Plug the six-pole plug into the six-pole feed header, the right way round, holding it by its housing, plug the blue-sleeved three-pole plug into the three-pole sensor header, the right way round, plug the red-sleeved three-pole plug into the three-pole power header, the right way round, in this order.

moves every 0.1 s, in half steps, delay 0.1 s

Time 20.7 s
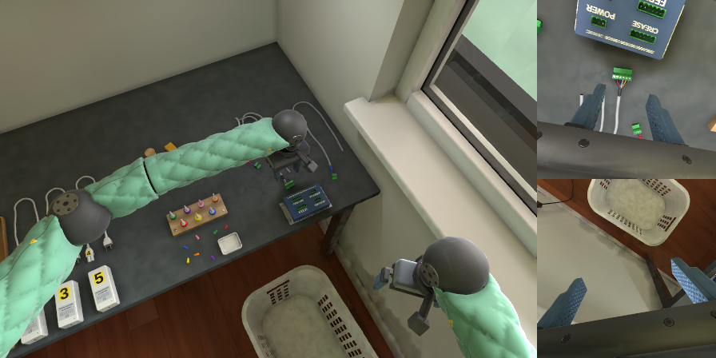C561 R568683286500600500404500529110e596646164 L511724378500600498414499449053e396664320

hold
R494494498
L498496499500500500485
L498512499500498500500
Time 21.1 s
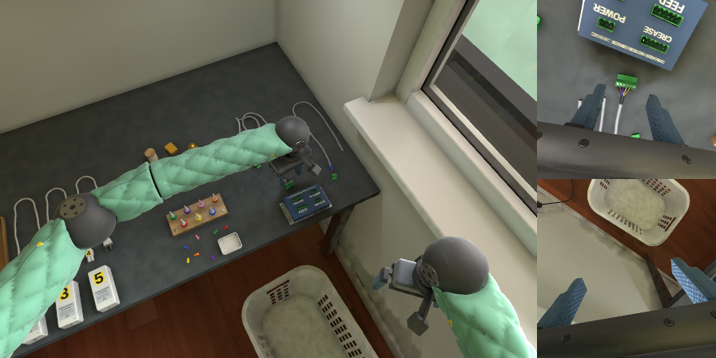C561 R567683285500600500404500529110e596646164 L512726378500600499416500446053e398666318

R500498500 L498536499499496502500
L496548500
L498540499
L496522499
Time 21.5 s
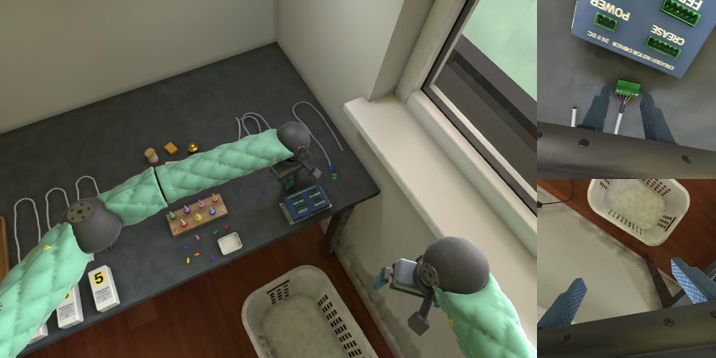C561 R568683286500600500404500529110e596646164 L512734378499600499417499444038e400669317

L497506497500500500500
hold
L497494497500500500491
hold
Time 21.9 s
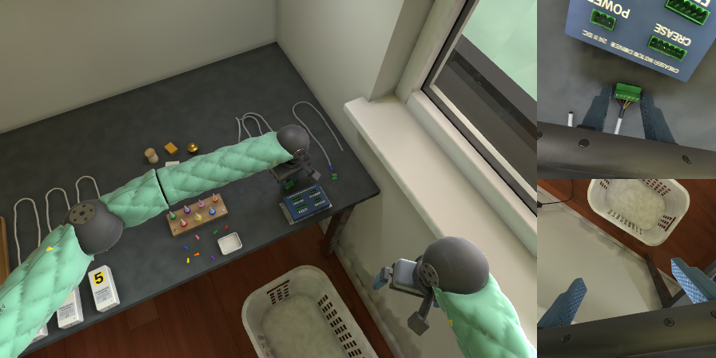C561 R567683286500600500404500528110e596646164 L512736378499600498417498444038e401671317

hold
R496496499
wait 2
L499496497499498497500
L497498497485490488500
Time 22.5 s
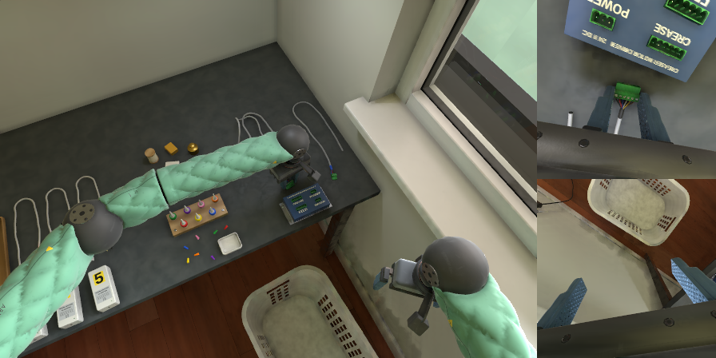C561 R567683286500600500404500529110e596646164 L512736378499600498417498444031e401671317

L495498496471480476500
L494498498463478469500
L497498497462480466500
L497498497462484464500
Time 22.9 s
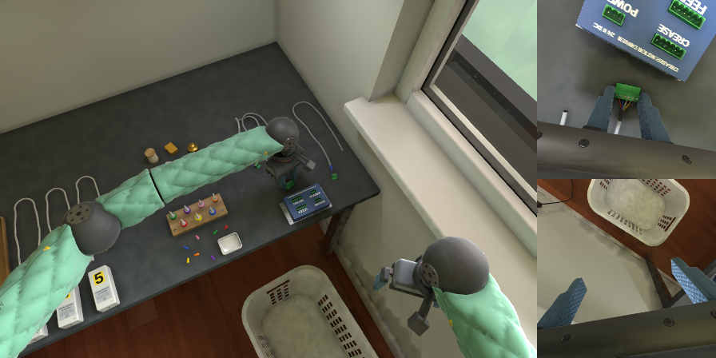C561 R567683286500600500404500529110e596646164 L512736378514597482423499436031e397675318

L497498497463484462500
L498498495464486460500
L495498496462490460500
L498498495462494460500
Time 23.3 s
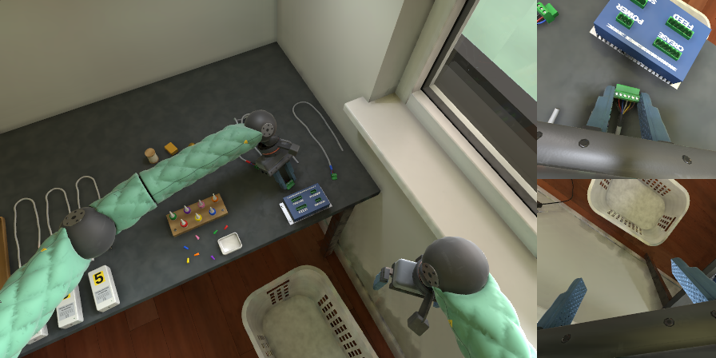C561 R567683286500600500404500529110e596646164 L512736378541583461431500428031e390685318

L498496495466498461490
L498498495478498474490
L498498495492500488490
hold
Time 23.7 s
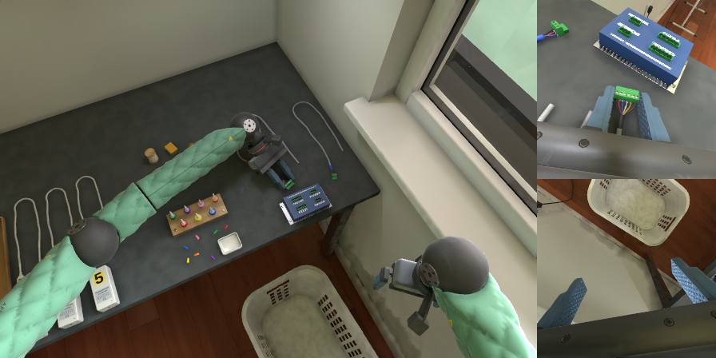C561 R567683286500600500404500529110e596646164 L512736378560559446433500426030e390694316

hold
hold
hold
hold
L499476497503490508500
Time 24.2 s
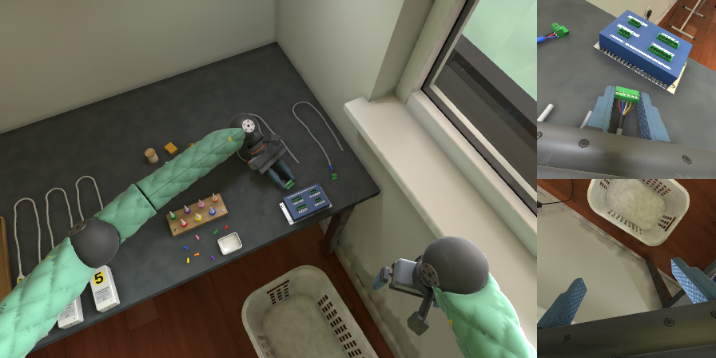C561 R567683286500600500404500528110e596646164 L512736378560558446433501426030e390694316

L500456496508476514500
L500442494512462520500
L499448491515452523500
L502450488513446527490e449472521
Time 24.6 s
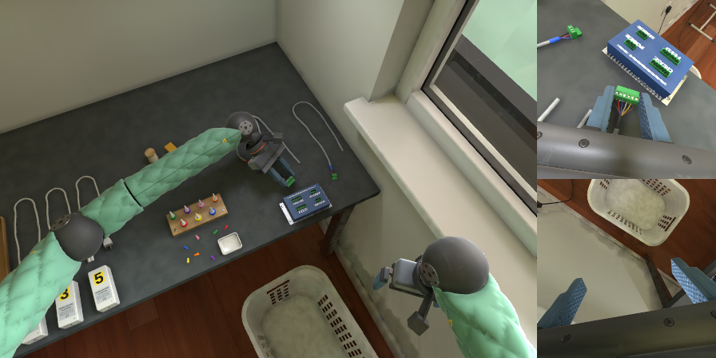C561 R567683286500600500404500529110e596646164 L512728377562568461449499414032e379694319

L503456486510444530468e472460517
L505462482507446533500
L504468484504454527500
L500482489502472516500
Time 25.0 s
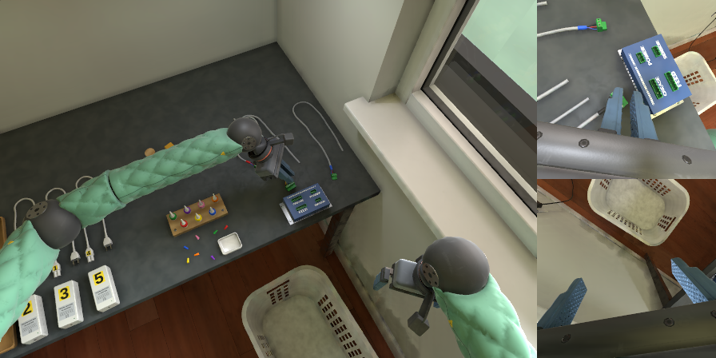C561 R568683286500600500404500529110e596646164 L513720374555583490485498401001e369686324

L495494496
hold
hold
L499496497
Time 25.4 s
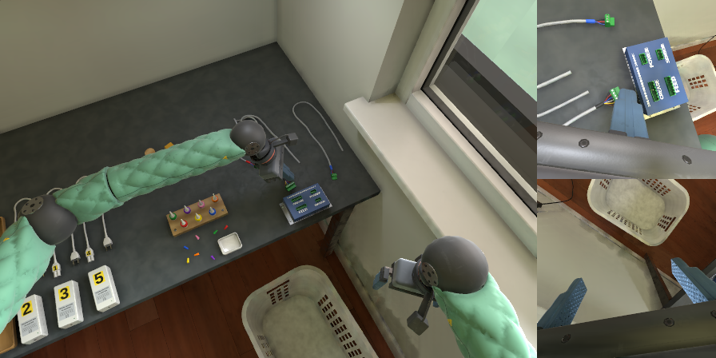C561 R567683286500600500404500528110e596646164 L513719374552585495493498400000e368681325

L497498497501504503500
L496502499508520512500
L497508501514538520518
L499510502516548525500
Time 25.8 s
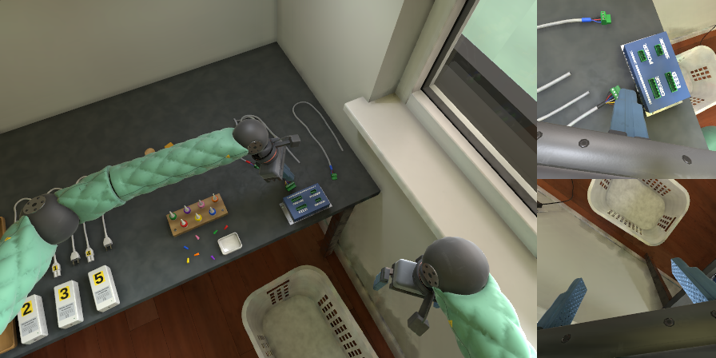C561 R567683285500600500404500529110e596646164 L513720374547588494484501401000e370680325

L497510501515550527540
L495508502517548528535
L495510502517548528500
L496508505517548528500
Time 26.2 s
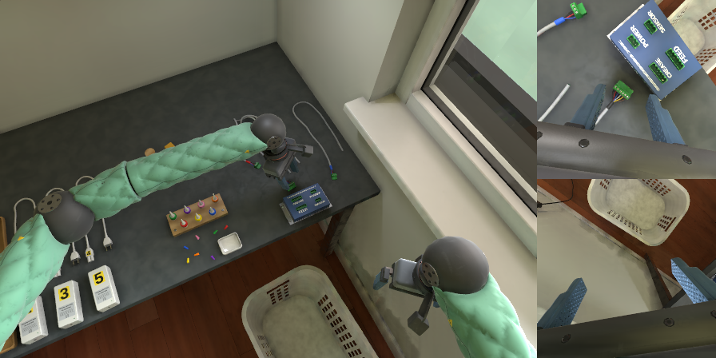C561 R567683286500600500404500528110e596646164 L513723375526596491451506413053e382673323

R496496499 L497508503517548528500
L496506505517548528500
L496506505516544525500
L497502503509526516500
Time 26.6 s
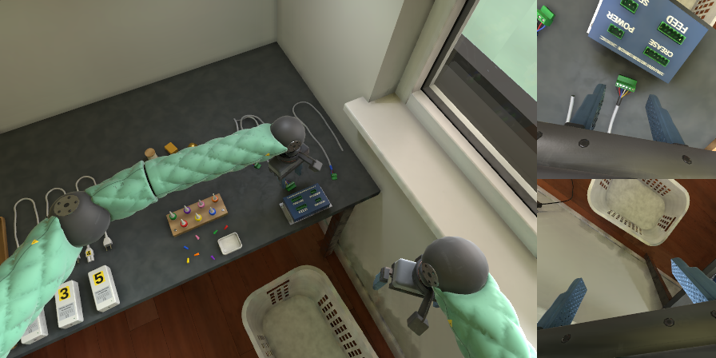C561 R567683286500600500404500529110e596646164 L513726376505600497423502436053e395667320

L497498501
hold
hold
L497522497501500498485
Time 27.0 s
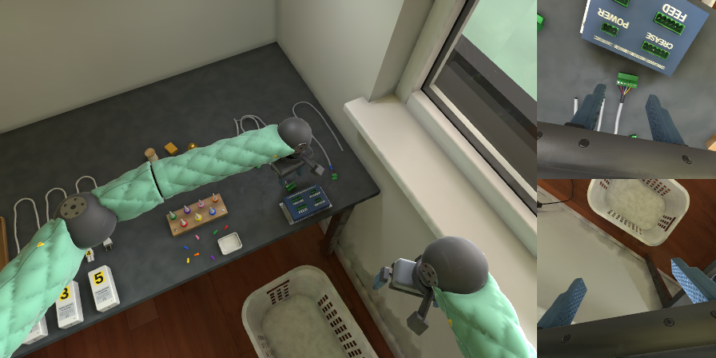C561 R567683286500600500404500529110e596646164 L513726377500600500418499442053e399665318

L499546497
L499552497
L498534499
L496516499
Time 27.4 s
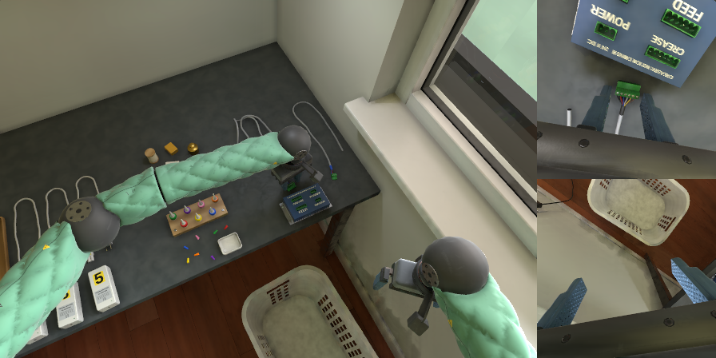C561 R567683286500600500404500529110e596646164 L513735377500600500418500442038e400669318

hold
hold
L497496497500500500491
hold
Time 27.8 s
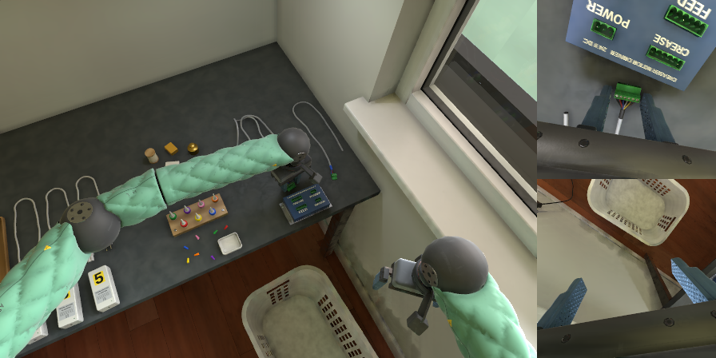C561 R567683286500600500404500528110e596646164 L513736377500600500418500442038e400670317

hold
hold
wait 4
L495492496
hold
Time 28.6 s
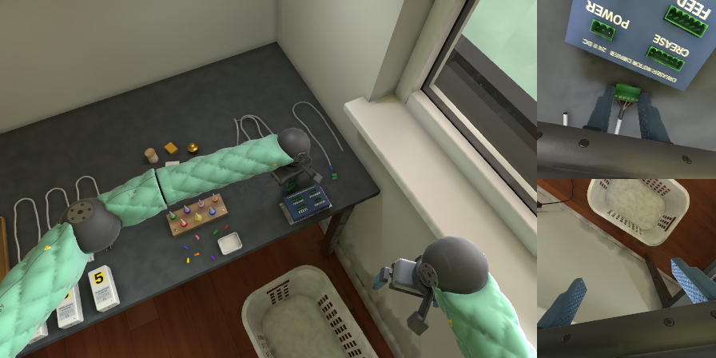C561 R567683286500600500404500529110e596646164 L513736377500600500418500442031e400670317

hold
hold
L497496497485488488500
L497496497471480476500
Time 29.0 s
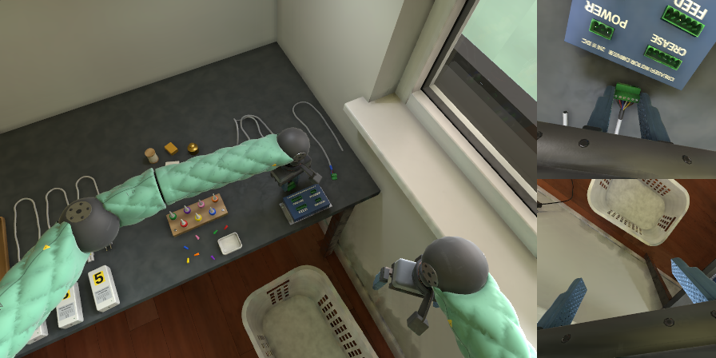C561 R567683286500600500404500529110e596646164 L513736376501600499419500442031e399670318

L494498500462478466500
L494498498462480464500
L495498496462482464500
L497496497463484462500
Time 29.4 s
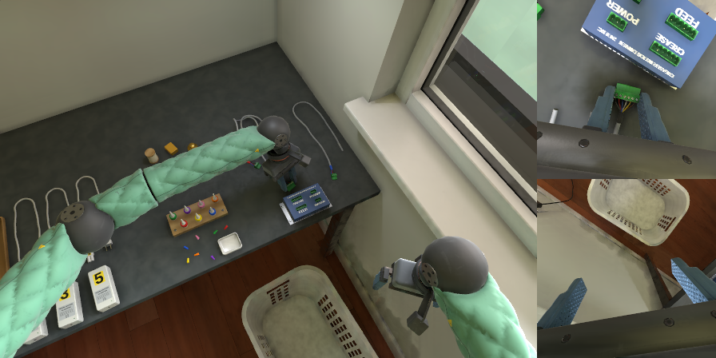C561 R567683286500600500404500529110e596646164 L512736376525594475429501430031e393677319

L500496496464486460500
L497498497465490458500
L497498497465494458500
L497498497466498461490
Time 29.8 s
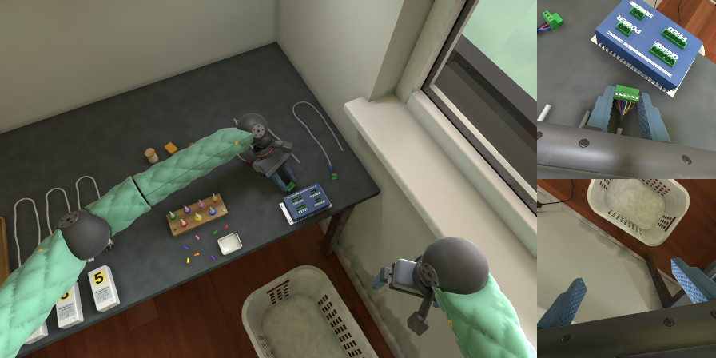C561 R567683286500600500404500529110e596646164 L512736376552574456435501424031e386689319

L500498496478498474469
R499496497 L500496496492500488500
hold
hold
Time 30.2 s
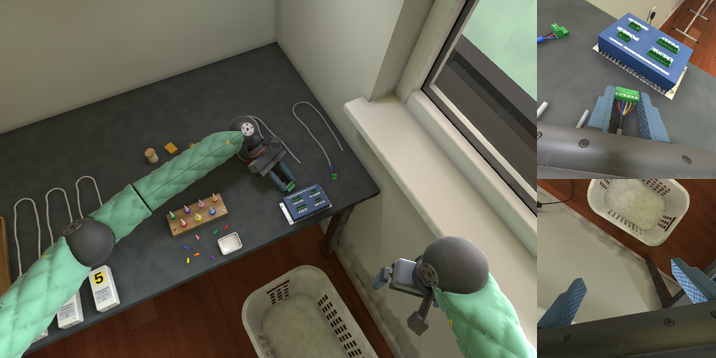C561 R567683286500600500404500529110e596646164 L512736376562559448436500423030e386696317

L497498497
hold
R496496499
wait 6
R498496499
hold
L499492497502498501500
L499476497504488506500
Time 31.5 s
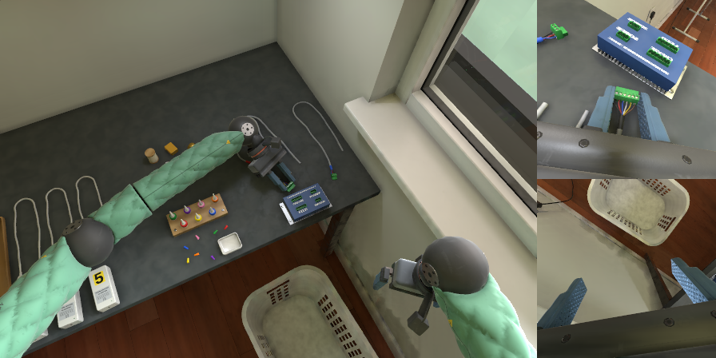C561 R567683286500600500404500529110e596646164 L512736376562559448436500424030e386696317

L500456496506478511500
L498446495510464519500
L499448491514452525500
L500452489513446528500
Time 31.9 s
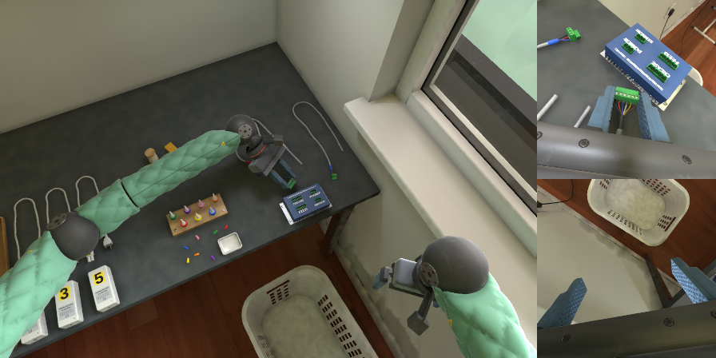C561 R567683286500600500404500529110e596646164 L513728375564568464452499412030e376694320

L503458486510446530500
L504464484505446532500e503440514
R498498499 L504466484504444534500e522440509
L503470482500444534500e539438504
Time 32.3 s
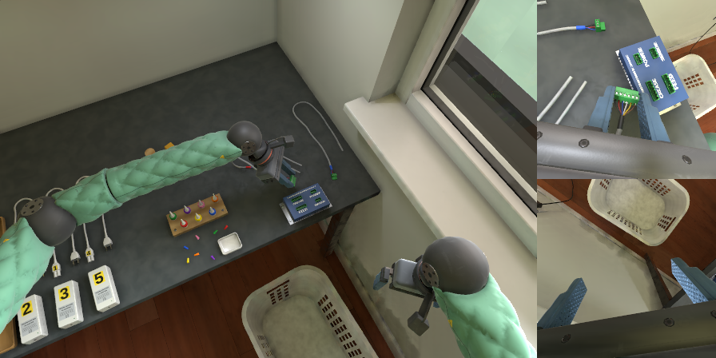C561 R567683286500600500404500529110e596646164 L514721373556583492489498401030e367683325

L504474478498446533500
L502482479493446534500
L504486478492446533500
L504490478488446532500
